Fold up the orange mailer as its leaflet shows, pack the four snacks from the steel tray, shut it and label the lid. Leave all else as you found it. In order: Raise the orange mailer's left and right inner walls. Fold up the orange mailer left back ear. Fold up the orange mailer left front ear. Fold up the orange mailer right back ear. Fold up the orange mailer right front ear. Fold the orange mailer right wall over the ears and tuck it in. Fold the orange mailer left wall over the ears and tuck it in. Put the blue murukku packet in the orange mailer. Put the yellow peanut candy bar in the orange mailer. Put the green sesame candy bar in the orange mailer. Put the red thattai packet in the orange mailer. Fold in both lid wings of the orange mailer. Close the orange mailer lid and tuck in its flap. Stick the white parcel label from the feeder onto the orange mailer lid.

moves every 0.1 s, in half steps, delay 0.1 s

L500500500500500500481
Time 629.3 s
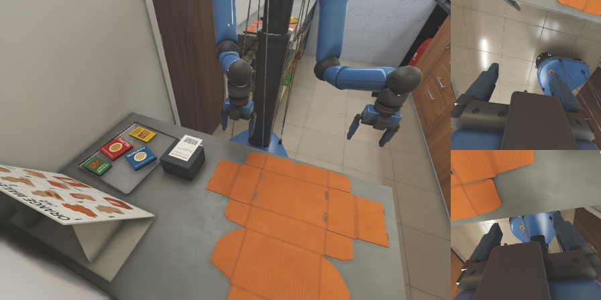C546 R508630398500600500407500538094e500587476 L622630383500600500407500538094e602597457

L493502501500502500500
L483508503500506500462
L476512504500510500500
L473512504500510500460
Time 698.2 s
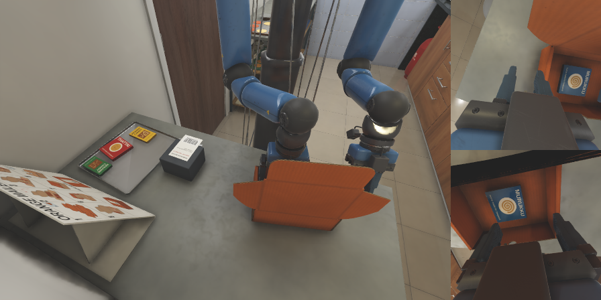C546 R529623338500600500401500513094e505582414 L587623325493590458401499515035e609583426

R386500538
R386500541501498501497
R387500545501494501500
R390502551500490503500
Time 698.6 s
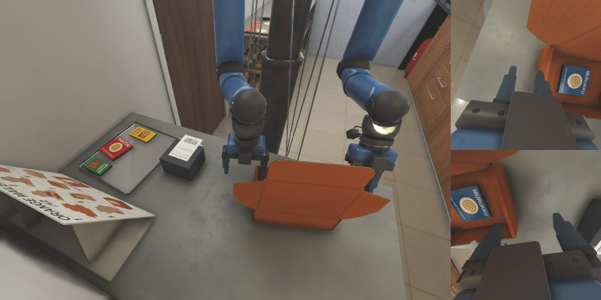C546 R504623346501600500401501512094e501583425 L587623325493590458401500515035e609583426

R393502557500484503500
R395502562501480501500
R397502567500478500500
R398504568500478503497
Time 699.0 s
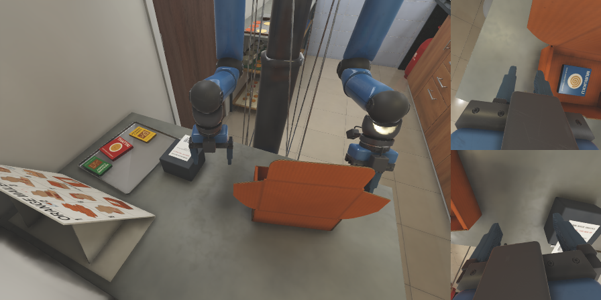C546 R481623359501600500400501499091e503583434 L587623325493590458401500515035e609583426

R400504567500476503500
R400502567501474501497
R401504571501468501500
R401506574501462501497
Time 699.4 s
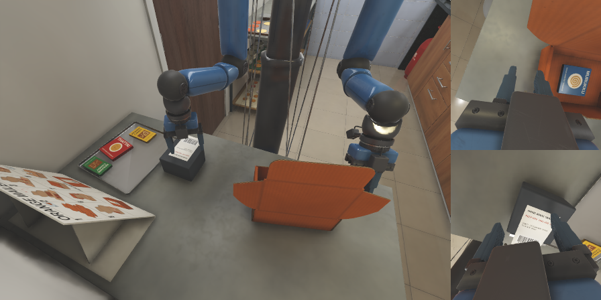C546 R459624373501600500402501480086e506583435 L587623325493590458401499515035e609583426

R403504575500458503500
R405504575500454503497
R407506576503454503500
R405506578503454503497
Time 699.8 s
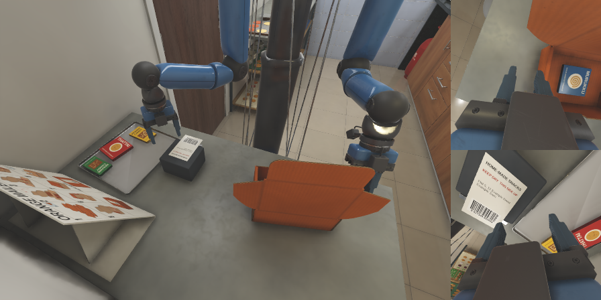C546 R438625389501600499413500450080e503583430 L587623325493590458401500515035e609583426

R405506578501452501500
R405506578501452501497
R407508576501454501500
R411516572501456501497
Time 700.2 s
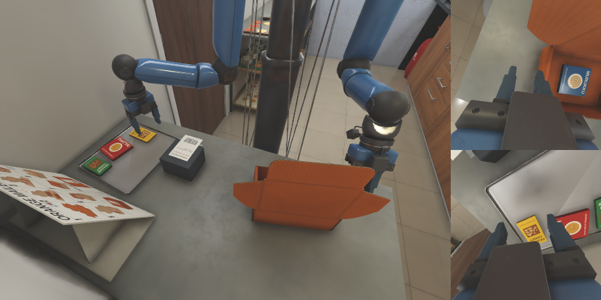C546 R418626406500600500436500423074e491583426 L587623325493590458401499515035e609583426

R436550552501468501500
R465580530501482501500
R487560513
R497522503
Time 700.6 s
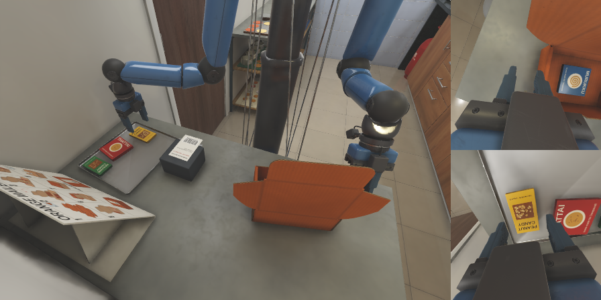C546 R406638415501600500453500412071e485582426 L586623325493590458401500515035e609583426

hold
hold
R501518501
R501536501500502500500
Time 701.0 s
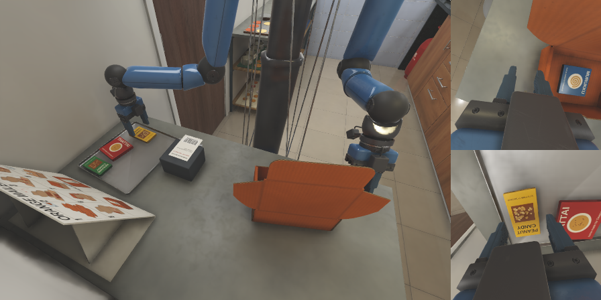C546 R406640415499600500453500412071e485582426 L587623325493590458401500515035e609583426

R501542501
R500538500500500500497
R500524500
R500508500
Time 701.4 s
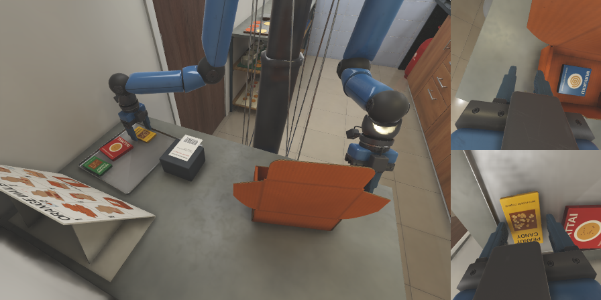C546 R406649416500600500452500412071e485582426 L587623325493590458401500515035e609583426

R500502500
R500500500500502500497
hold
R500500500500500500497
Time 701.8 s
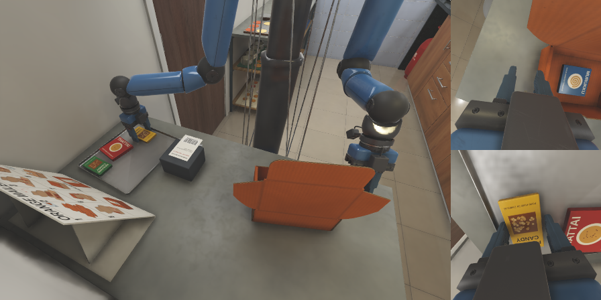C546 R406649415500600500451500413065e485582426 L587623325493590458401500515035e609583426

R500500500
R500500500500500500497
hold
R500498500500500500497
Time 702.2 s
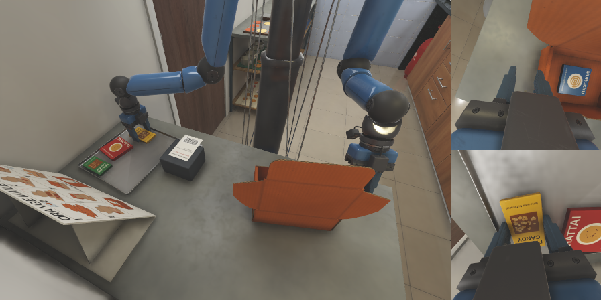C546 R406649415500600501452500412060e485582426 L587623325493590458401500515035e609583426

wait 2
R500496500
R500492500
R501484501
R501472501
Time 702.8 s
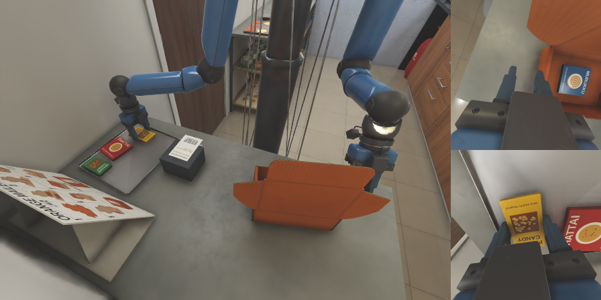C546 R406648415500600501452500412059e485582426 L587623325493590458401500515035e609583426

R500454500
R500446500
R500464500
hold
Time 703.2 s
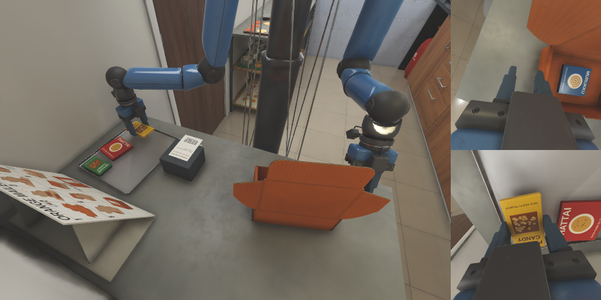C546 R406639416500600500452500412059e485582426 L587623325493590458401500515035e609583426

R500498500
hold
R501490499
R507448496
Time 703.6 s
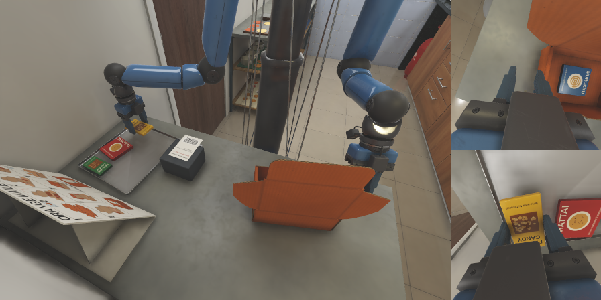C546 R406637415500600501452500412059e485582426 L587623325493590458401500515035e609583426

R517408489500498500500
R549424465500496500500
R583462439500494500500
R600488428500492500500
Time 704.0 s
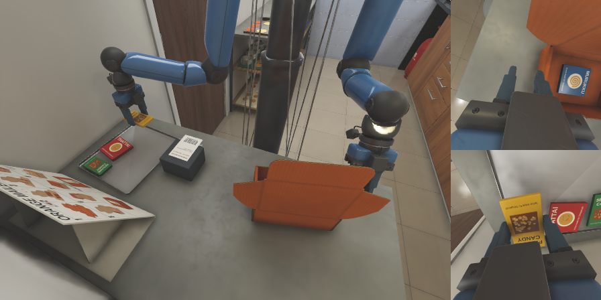C546 R416623408499600501454500411059e492583426 L586623325493590458401500515035e609583426

R603496425499490499500
R603500425499490499500
R603500425499492499500
R602502426499492499500
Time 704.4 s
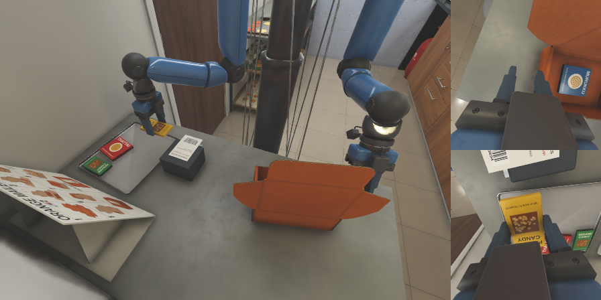C546 R439622391499600501460500408059e506583431 L587623325493590458401500515035e609583426

R602502426499492499500
R603500425499492499500
R603500425499492499500
R603500425499492499500
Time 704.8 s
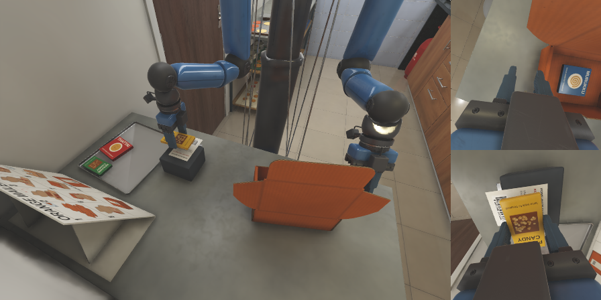C546 R461623375499600501466500406059e508582438 L587623325493590458401500515035e609583426

R602500423499492499500
R602500423499492499500
R603500425499490499500
R606500428499490499500
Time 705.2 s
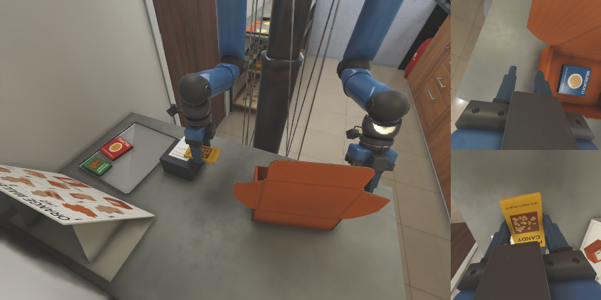C546 R483623359499600500472500404059e502583434 L587623325493590458401500515035e609583426

R609500431500492497500
R612500439500492497500
R617500448499492499500
R620498456499492499500
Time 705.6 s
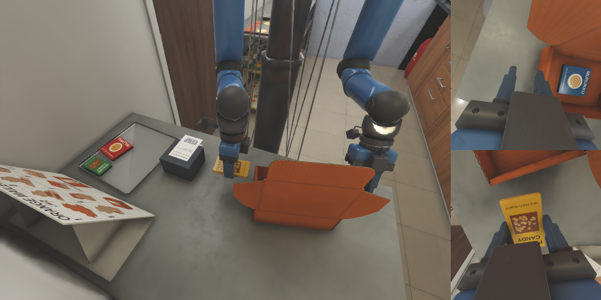C546 R507623346499600500478500402059e501583423 L587623325493590458401500515035e609583426

R620498462499492499500
R623500464499492499500
R623502464500492497500
R613512466500492497500
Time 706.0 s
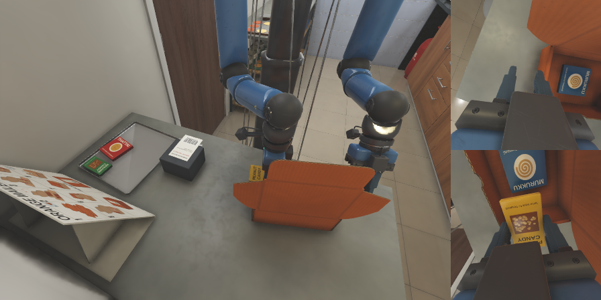C546 R534623338499600500484500401059e507581411 L587623325493590458401500515035e609583426

R596522472500494500500
R558518484500496500500
R521506496
hold
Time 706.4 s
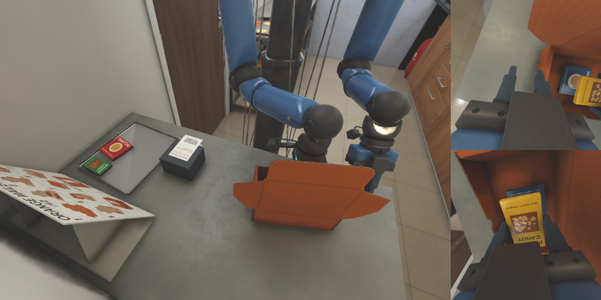C546 R547626334499600500487500401059e512579405 L587623324493590458401500515035e609583426

hold
hold
hold
R500532500
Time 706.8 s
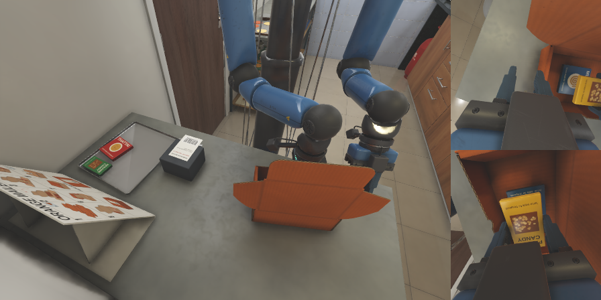C546 R547626334499600500487500401059e512579405 L587623325493590458401500515035e609583426

R500564500
R500574500
R500568500499500499500
R499550501
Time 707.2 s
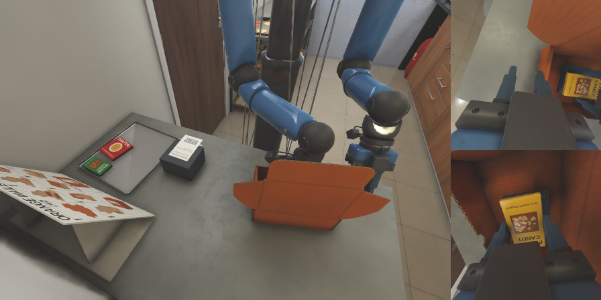C546 R547641334499600500487500401059e512580405 L587623325493590458401500515035e609583426

R499528501
R500512500
R500506500500500500512
R501502499
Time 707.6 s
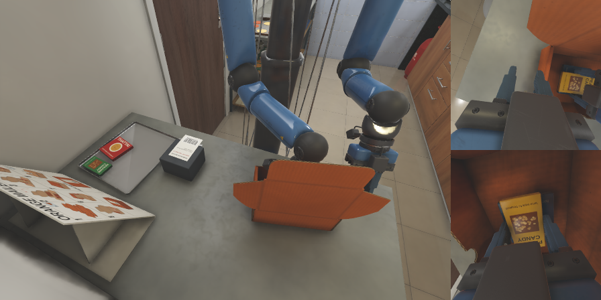C546 R547646334500600500487500401059e512580406 L587623325493590458401500515035e609583426

hold
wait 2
R499500501
hold
hold
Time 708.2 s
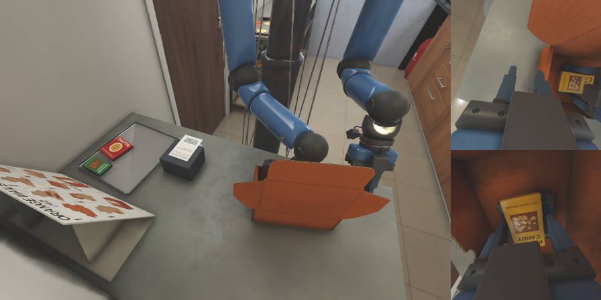C546 R547646334500600500487500401071e512580405 L587623325493590458401500515035e609583426

hold
R500446500
R494398503
R467392510
R436414518
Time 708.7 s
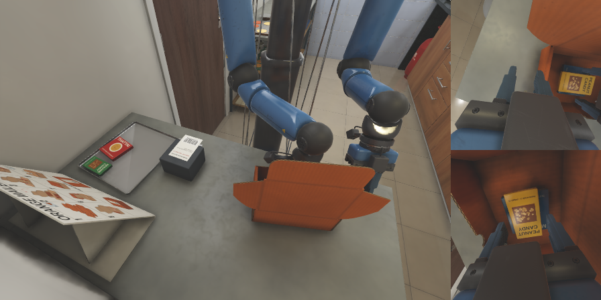C546 R546632334500600500487500401071e511580407 L587623324493590458401500515035e609583426

R408450527
R388482533
R381498537
R380500536
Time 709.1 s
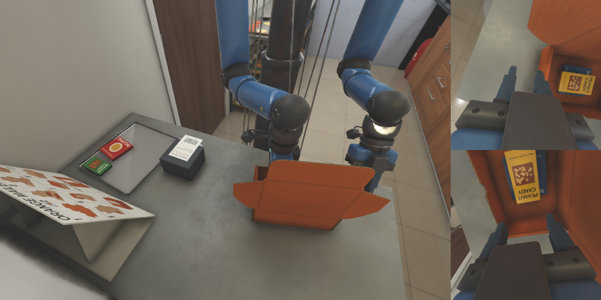C546 R525623340500600500487500401071e503582417 L587623325493590458401500515035e609583426

R381500534
R381500534500502503500
R380502533500504503500
R378502528501506501497
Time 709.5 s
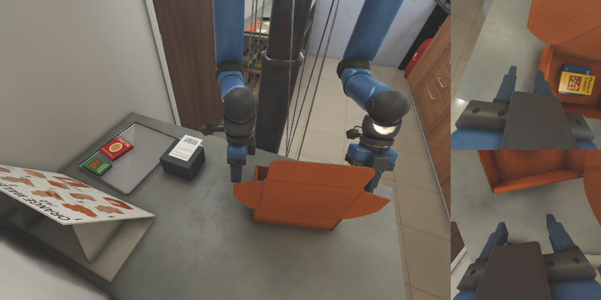C546 R499623348500600500486500401071e500583426 L587623325493590458401499515035e609583426

R377504527501508501497
R377504524499510501500
R377504524500510503500
R377504524500510503500
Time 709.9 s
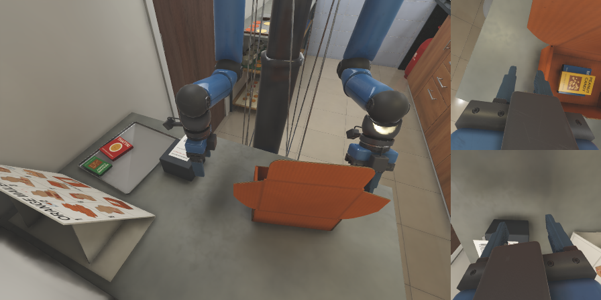C546 R472624353501600500480500402068e499583425 L587623325493590458401500515035e609583426

R377504524501510501500
R377504524501510501497
R377504524500510503500
R377504527500510503500
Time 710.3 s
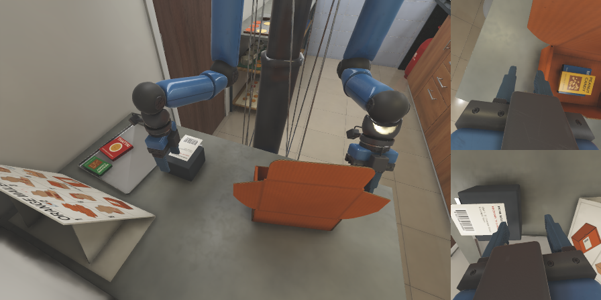C546 R446625358500600500473500404065e493582419 L587623325493590458401499515035e609583426

R377504527501510501500
R377502524501512501500
R377502524499510501500
R376504526499510501497
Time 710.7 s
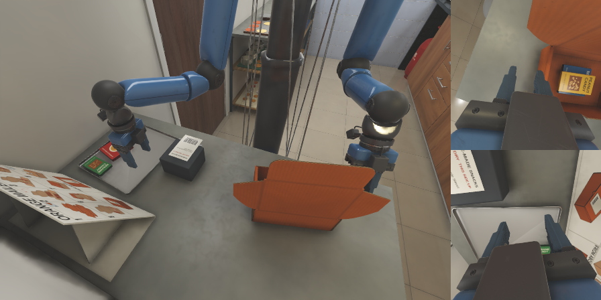C546 R419625364500600500465500406065e479579412 L587623325493590458401500515035e609583426

R376504526501510501500
R377502524501510501500
R377504524500510503500
R383514524500510503500
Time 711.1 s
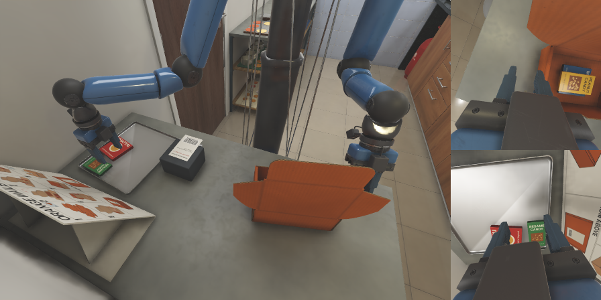C546 R393627369501600500458500409062e460570407 L587623325493590458401500515035e609583426

R415550517500508503500
R452580511
R480560506500502500497
R496520501499500501497
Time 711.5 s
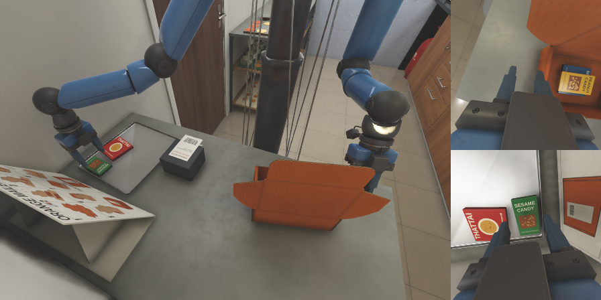C546 R377639372501600500454501411062e447562404 L586623325493590458401500515035e609583426

R500500500500500503500
hold
hold
hold
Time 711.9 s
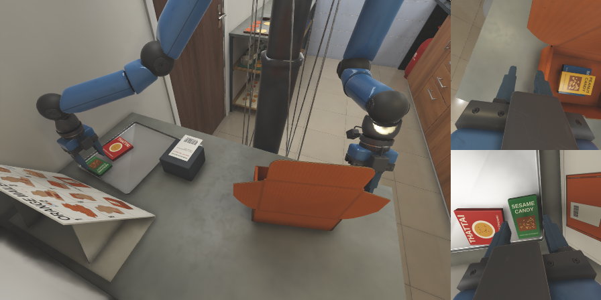C546 R377639372499600500454500411059e448562404 L587623325493590458401500515035e609583426

hold
hold
R493512504500502500463
R486524509
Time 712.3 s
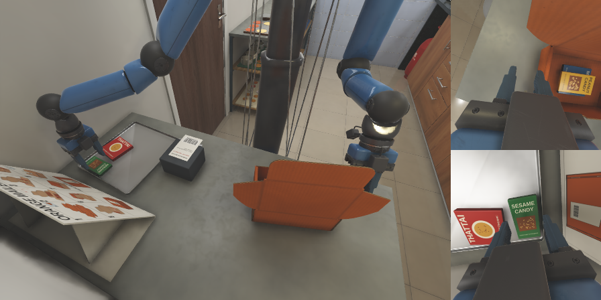C546 R376640372499600500454500411059e447561404 L587623325493590458401500515035e609583426

R490526507500502500500
R496522504
R499518501
R500512500
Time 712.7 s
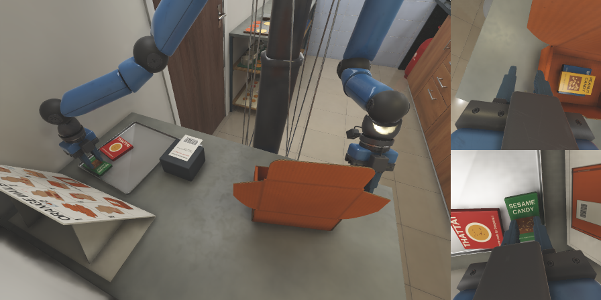C546 R375645373500600500452500412022e443558403 L587623325493590458401500515035e609583426

R500510500
R501508501
R497504508
R496506516
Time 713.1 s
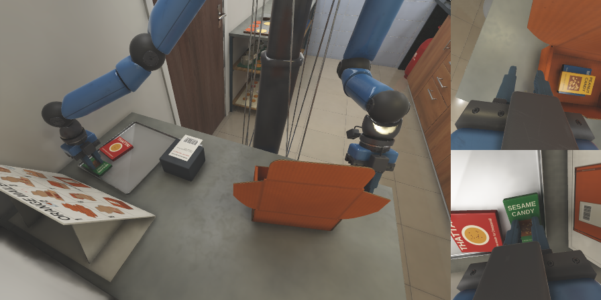C546 R374647373499600500453500412022e442557403 L587623325493590458401499515035e609583426

R496504518
R497504517
R497504511
R500504506500500500537
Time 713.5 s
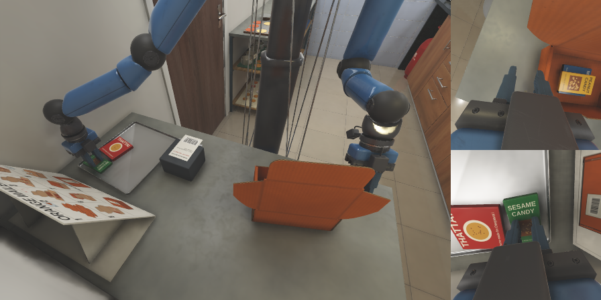C546 R373647377499600500452500412022e442557404 L587623325493590458401500515035e609583426

R500496503
R501484501
R500466500
R503458500
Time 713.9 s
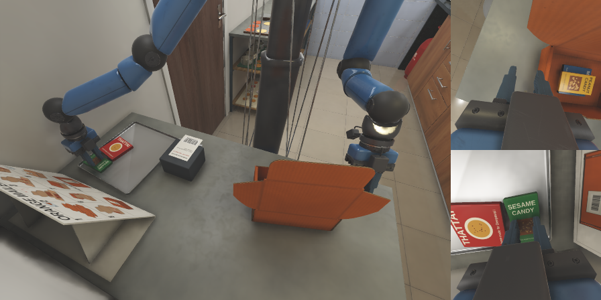C546 R373645377500600500452500412041e444560406 L587623325493590458401500515035e609583426

R503470500
hold
R500498500
hold
